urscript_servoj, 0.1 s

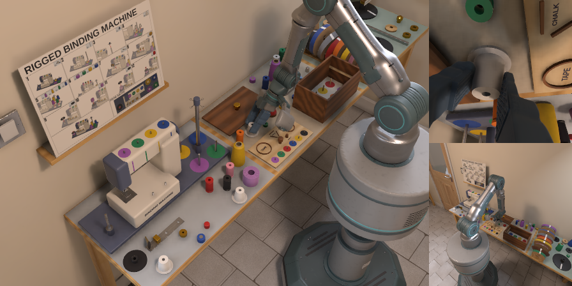R joints -13 48 123 90 30 -150, 452 222 35, 2 51 -86, -96 24 12, 31. Torso joints 188. Base. Camera -546 1018 1341, 57 -36 -74, -53 -85 0
servoj([-0.2234, 0.8445, 2.1459, 1.5758, 0.5182, -2.6114])
rq_move(168)
set_torso([0.188])
set_base([0.000, 0.000, 0.0000])

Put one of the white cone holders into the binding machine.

servoj([-0.2288, 0.8087, 2.1533, 1.5303, 0.5124, -2.5641])
rq_move(190)
